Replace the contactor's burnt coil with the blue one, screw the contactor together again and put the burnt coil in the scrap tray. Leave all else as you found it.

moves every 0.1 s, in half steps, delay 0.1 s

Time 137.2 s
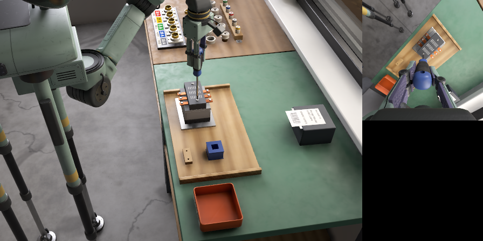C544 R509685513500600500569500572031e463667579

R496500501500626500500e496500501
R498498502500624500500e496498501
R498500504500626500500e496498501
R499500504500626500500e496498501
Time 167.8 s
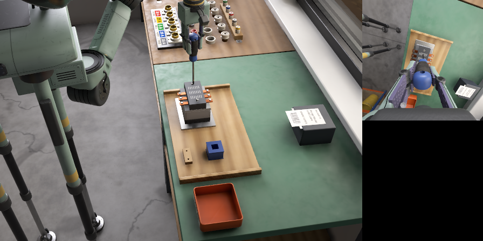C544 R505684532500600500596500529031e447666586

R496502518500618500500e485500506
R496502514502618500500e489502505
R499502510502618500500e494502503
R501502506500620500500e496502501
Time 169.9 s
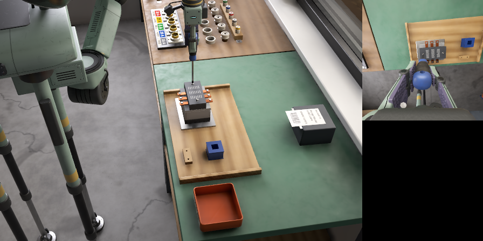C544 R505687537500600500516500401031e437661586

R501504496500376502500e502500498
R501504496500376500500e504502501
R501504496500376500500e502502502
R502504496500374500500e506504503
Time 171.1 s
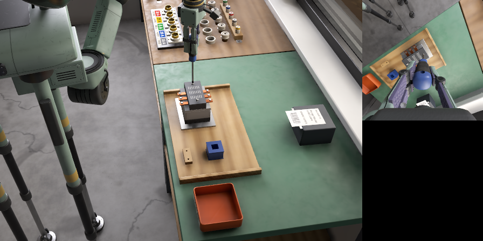C544 R506687536500600500530500596031e439661586

R504504502498376500500e502504502
R504504502498378500500e501506504
R501504504500376500500e498502502
R501504504500376500500e494498501
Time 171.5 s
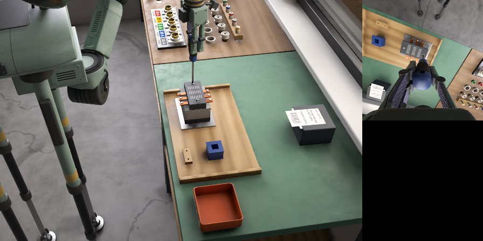C544 R506687536500600500436500577031e439661586

R499504504500372498500e490498501
R499504504500382500500e494500501
R500504502500426500500
R502504500500470500500
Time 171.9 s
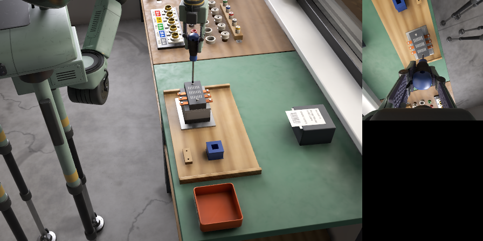C544 R506687537500600500400500510031e438660586

hold
hold
R500498500
R500492500
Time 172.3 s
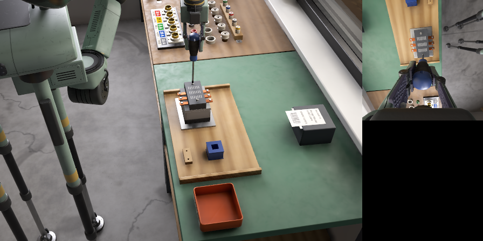C544 R506687537500600500400500497031e438660585

R500490500
R500490500500504500500
R500494500500526500500
R500498498500552500500e530532514
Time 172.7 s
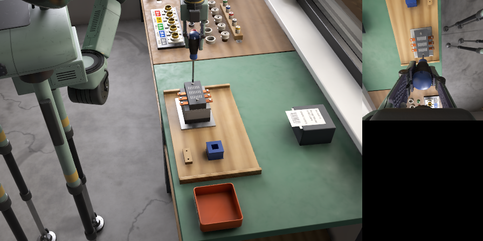C544 R506685537500600500400500499031e438659585

R502500498500584500500
R502500496500608500500e537538513
R501500496500620500500e518516504
R499500496502622500500e504502501
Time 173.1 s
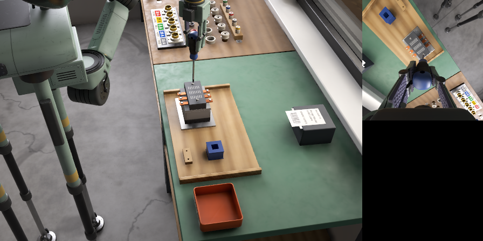C544 R506685537500600500428500569031e445667588

R499500496500624500500e502500500
R499500496500626500500e500500500
R496500498500626500500e500500500
R496500498500624500500e498500500
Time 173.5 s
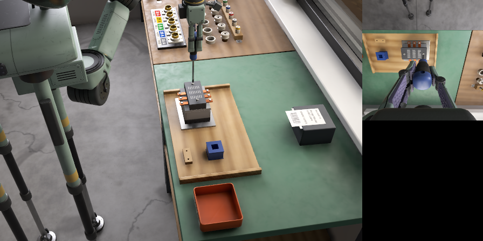C544 R506685536500600500497500600031e446667588

R496500499500626500500e498500500
R496500499500624500500e496498499
R496500499500626500500e496498501
R496500501500622500500e496498501
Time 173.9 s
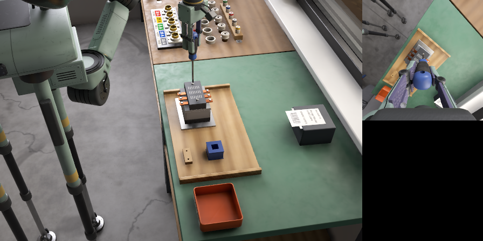C544 R505685536500600500582500557031e445667588

R496500503500626500500e496500501
R498498504500626500500e496498499
R498498504500624500500e496498499
R499500504500626500500e496498499
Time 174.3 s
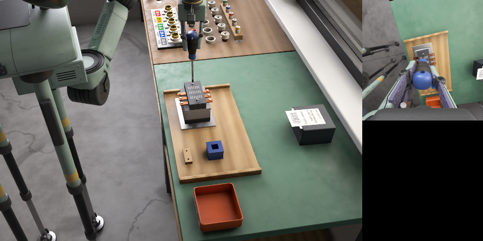C544 R505685536500600500598500480031e444667588

R499500504500622500500e498498500
R499500504502626500500e498498500
R502500502502624500500e498498500
R502500502500616500500e498500500
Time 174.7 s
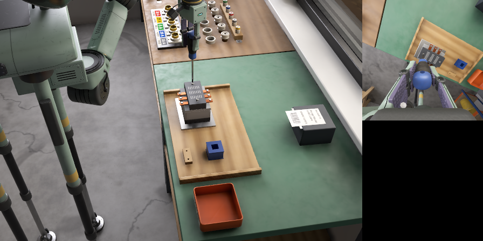C544 R504685537500600500546501411031e444667588

R502498502500574500500e500500500
R500498502500528500500
hold
hold
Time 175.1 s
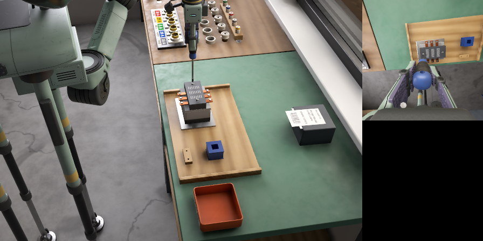C544 R505685537500600500503500400031e444667588

R500508498
R500514498498496498500
R500514500498476498500
R500508500498448500500e471474492
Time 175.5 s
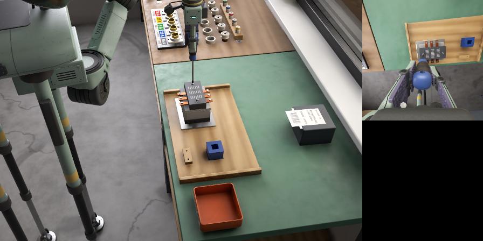C544 R505687537500600500506500400031e444668589

R501506496500416500500e456452482
R501506496500390500500e466462484
R501506496500380500500e487486492
R502506496498374500500e500500500
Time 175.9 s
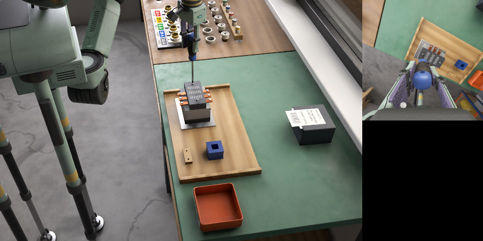C544 R504687537500600500573500431031e437660586

R502506496498374500500e504504502
R502506496500374500500e504504502
R504506497500374500500e504504501
R504506499498372500500e506504501
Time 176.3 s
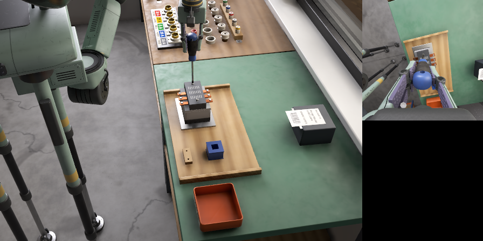C544 R505687536500600501600500503031e437660585

R504506499498376500500e506506503
R504506499500372500500e506506503
R506506501500372500500e506506503
R506506501500372500500e503506504
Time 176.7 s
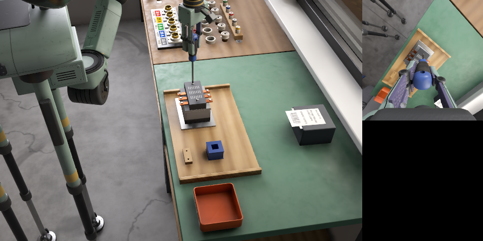C544 R505687536500600501560500580031e439660585

R504506502498376500500e503508504
R504506502500376498500e501508504
R503506504500376500500e498504504
R503506504498376500500e496502503
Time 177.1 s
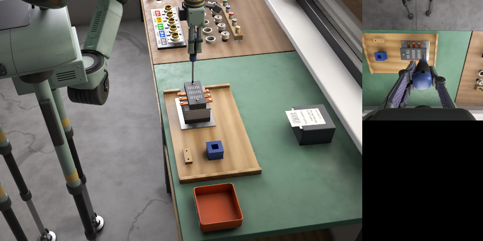C544 R506687536500600500475499597031e440661585

R501506504498374500500e497506506
R499506504500374500500e499508506
R499506504500374500500e496504503
R499506504500380500500e488494500
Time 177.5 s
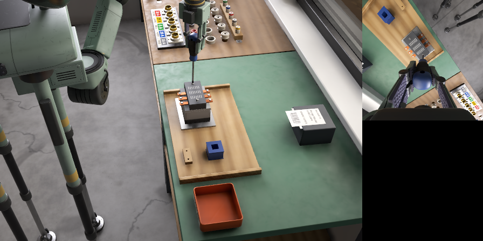C544 R506687537500600500405500530031e439661586

R500506502500424500500
hold
hold
hold
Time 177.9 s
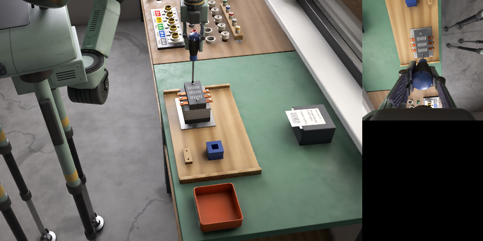C544 R506687537500600500400500497031e437659585

R500500500
R500494500
R500492500
R500490498500504500500
R500494498500524500500
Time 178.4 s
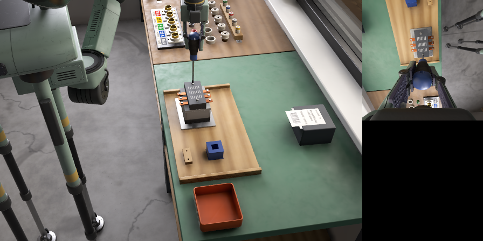C544 R506686537500600500400500497031e437659585

R500498498500552500500e528530514
R500500498500584500500
R502500498500608500500e541542513
R502500496500620500500e524522505
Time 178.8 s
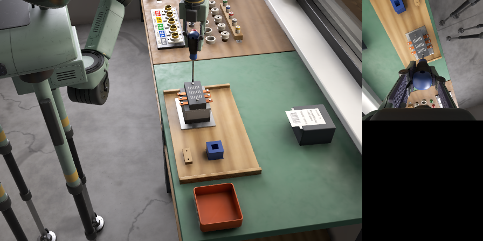C544 R506685537500600500409500541031e445666588

R501500496500624500500e508506501
R498500498500626500500e500498500
R498500498500626500500e498498500
R498500498500624500500e498500500
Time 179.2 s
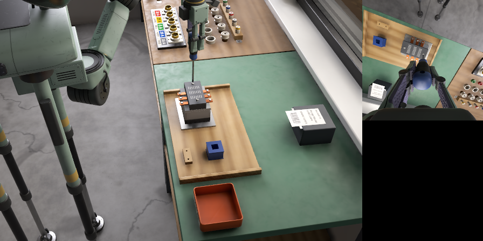C544 R506685536500600500475500597031e446667588

R496500498500622500500e498500500
R496500498500622500500e498500500
R496500499500626500500e498500502
R496500499500624500500e498500502
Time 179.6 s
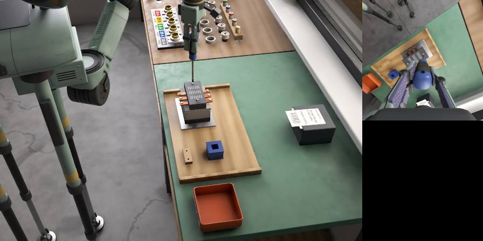C544 R506685536500600500551500586031e445667588

R496500501500622500500e496500501
R498500502500624500500e496500501
R498498502500624500500e496500501
R498498504500624500500e496500501
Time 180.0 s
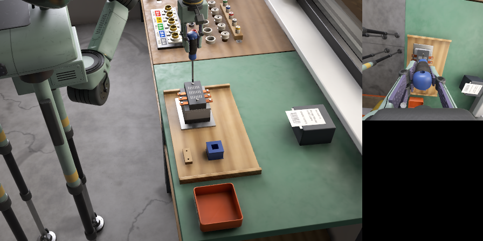C544 R505685536500600500599500514031e445667588

R498500504500624500500e496502501
R499500504500626500500e498500502
R502500502500626500500e498500502
R502500502500622500500e498500500
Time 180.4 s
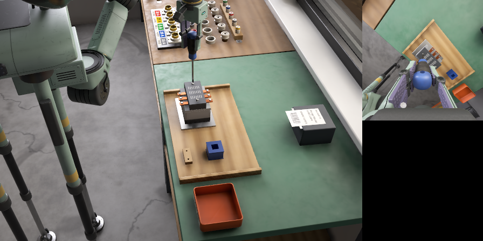C544 R505685537500600500564500423031e444667588

R501500504500614500500e498500500
R500498502500576500500e498500500
R500498500500530500500
hold
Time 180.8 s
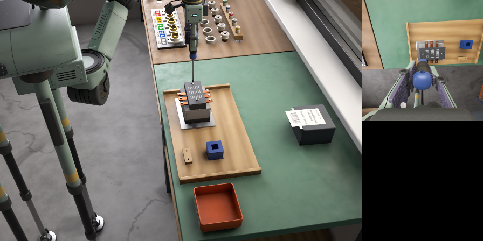C544 R505685537500600499506499400031e444667588

hold
R500506502
R500512502502494498500
R498512500502474498500
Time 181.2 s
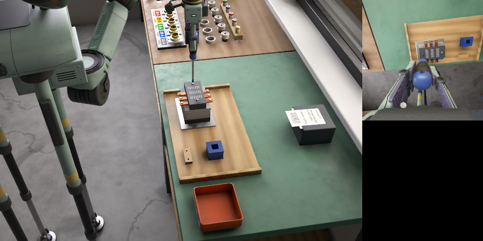C544 R505686537500600500504500400031e444668589

R498508500502448500500
R500506498500416500500e458452483
R500506498500390500500e462458483
R501506496502378500500e474468483
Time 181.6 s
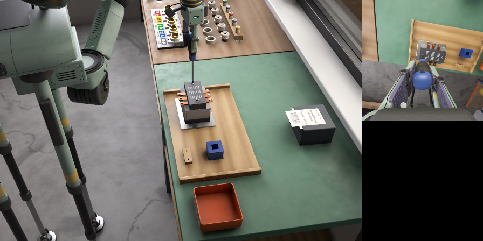C544 R505687537500600500547500412031e437661586

R501506496500376500500e487484488
R502506498500372500500e497492496
R502506498500372500500e504500501
R502506498500374500500e506502501
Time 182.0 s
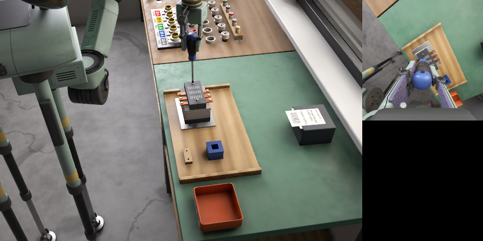C544 R505686536500600500598500481031e436658585

R504506499500374500500e504502501
R504506501500372500500e504502501
R504506501500374500500e504502501
R504506501500376500500e502504502
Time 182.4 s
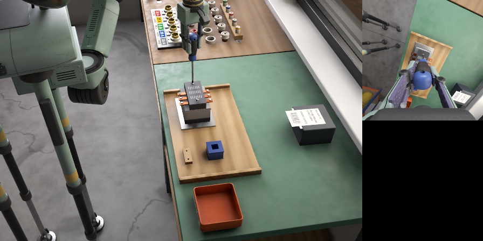C544 R505686536500600500583500557031e436658584

R504506501500376500500e502502502
R504506502498374500500e500504502
R504506502498374500500e500504502
R504506502498376500500e500504502
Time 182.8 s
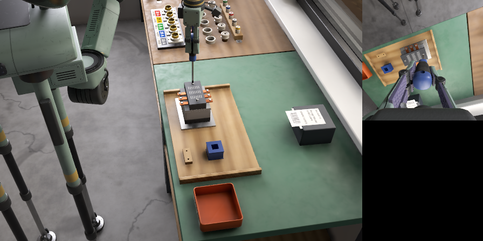C544 R506686536500600500507500600031e437658584

R502506502500376500500e499502504
R501506504500372500500e498504504
R501506504498374500500e496504503
R501506504498376500500e496504503
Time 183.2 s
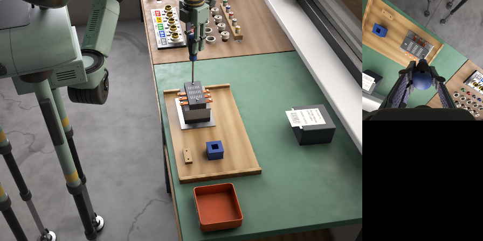C544 R506686537500600500427500568031e436658584

R500506502500382500500e496502503
R500506502500422500500
Re500504502
R502506500500494500500
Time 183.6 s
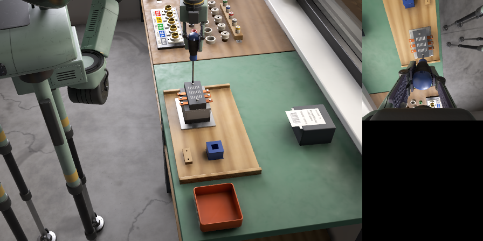C544 R506686537500600500400500499031e435658584

hold
hold
R500500500
R500494500
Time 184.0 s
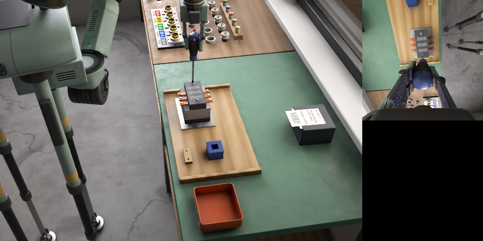C544 R506686537500600500400500496031e436658584

R500490500e506502503
R500490500500504498500e510506503
R500496498500526500500
R500498498500552500500
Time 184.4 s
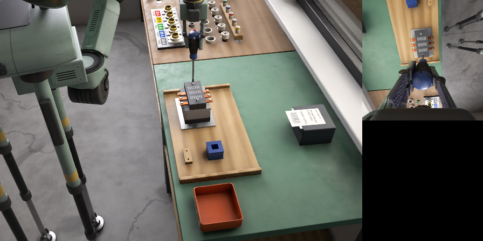C544 R506685537501600500400501499031e437659585

R502498498500586500500
R502500498500610500500e546544516
R501502496500622500500e531528508
R499500496502624500500e510508501
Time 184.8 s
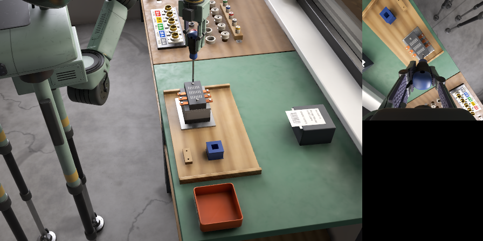C544 R506685537500600499420501559031e444666588

R496500498502626500500e502498498
R498500498500624500500e500496498
R498500498500624500500e498498500
R498500498500624500500e498498498
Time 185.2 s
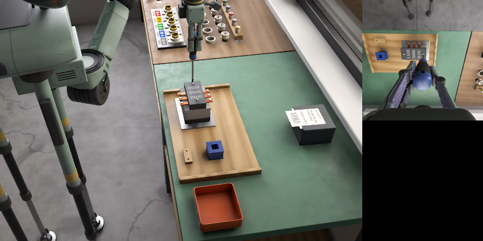C544 R506685536500600500497500600031e445667588

R496500498500624500500e498498500
R496500499500622500500e496498499
R496498501500624500500e496498499
R496498501500624500500e496498499
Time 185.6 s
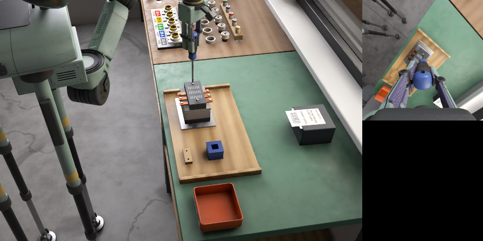C544 R505685536500600500576500565031e445667588

R498500502500622500500e498498500
R498500504500624500500e498498500
R499500504500626500500e498500502
R499500504500624500500e498500500
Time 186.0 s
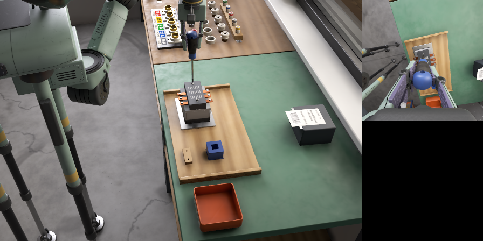C544 R505685536500600500598500481031e444666588

R500500502502624500500e498500500
R500500502502624500500e498500500
R502498502500626500500e500500502
R502500502500618500500e500500502
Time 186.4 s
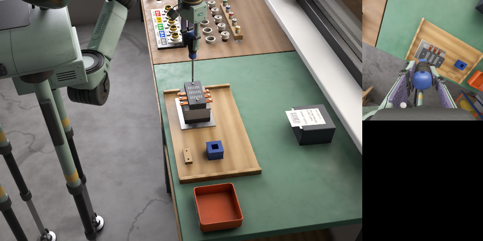C544 R505685537500600501546501411031e444667588

R502500502500574500500e500500500
R500500500500528500500
hold
hold
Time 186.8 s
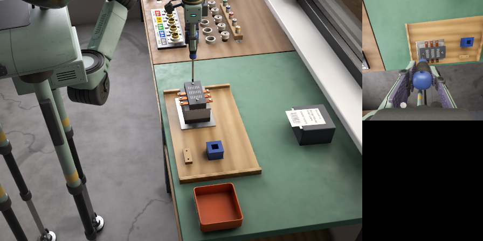C544 R505685537500600500504500400031e444667588

R500506500
R500510500500496500500
R500512502500476500500
R500508500500448500500
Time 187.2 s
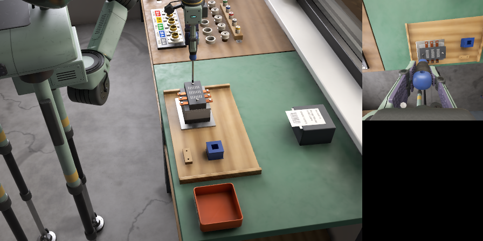C544 R505686537500600500510500401031e443667589

R500506498500414500500e456454482
R500506498500390500500e464460483
R500506498500380500500e485484492
R500506498500378500500e498498498
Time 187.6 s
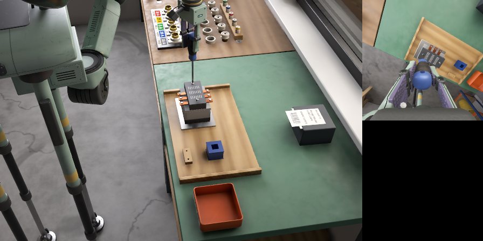C544 R505686537500600500565500424031e437661586

R500506498500374500500e491488493
R502506496500376500500e489486493
R502506496500372500500e497492496
R502506498500376500500e502500500
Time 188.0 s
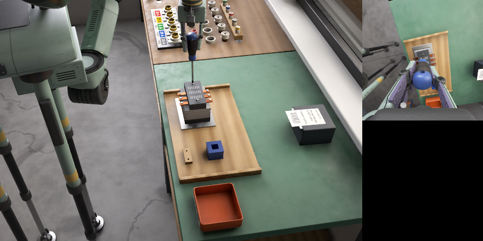C544 R505686536500600500600500504031e436658585

R504506499500376500500e504502501
R504506501500374500500e504504501
R504506501500374500500e504504501
R504506501500374500500e502502502
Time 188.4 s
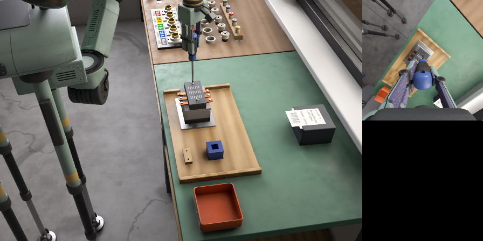C544 R505686536500600500551500586031e436658584

R504506501500372500500e502502502
R504504502500374500500e502502502
R504504502500374500500e500504502
R501504504500374500500e500504502
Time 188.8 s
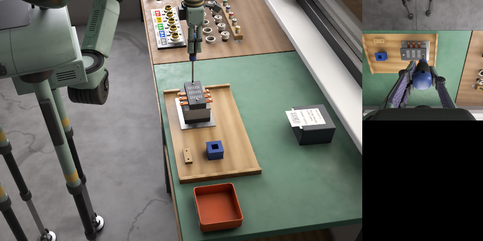C544 R506686536500600500475500597031e437658584

R501504504500374500500e498502502
R501504504500376500500e498502504
R499504504500374500500e498502502
R500504502500382500500e498502502
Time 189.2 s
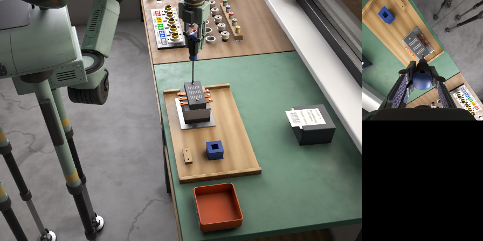C544 R506686537500600500409500540031e437658584

R500504502500424500500e498502502
hold
R500504500500494500500
hold
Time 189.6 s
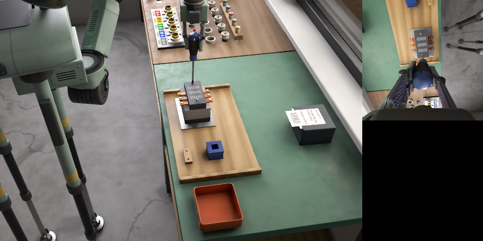C544 R506686537500600500400500497031e436658584

hold
R500498500
R500494500
R500490500e506502501
R500490498502504500500e510504501
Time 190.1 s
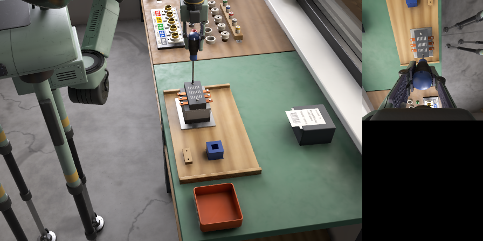C544 R506686537500600499400500496031e436658584

R502494498500526500500
R502498498500552500500
R500500498500584500500
R500500498500610500500e540542515
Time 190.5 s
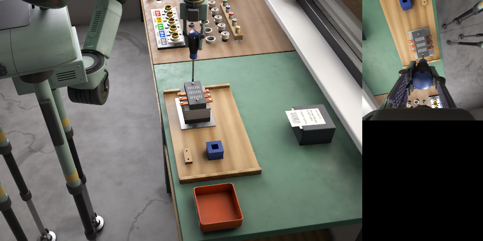C544 R506684537500600500401500515031e440661586

R500500498500622500500e525526509
R498500498500622500500e508506501
R496500498500624500500e500500500
R498500498500624500500e500500500
